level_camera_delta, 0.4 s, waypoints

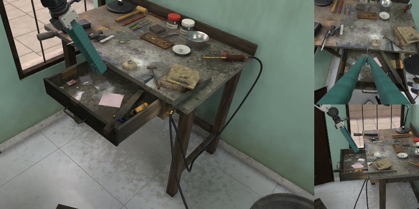R -196 676 1006, 30 90 31, 73 0 -68, 2. Camera 1486, 5 65 76, 100 -8 0

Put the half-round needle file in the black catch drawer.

R470527428495495505498
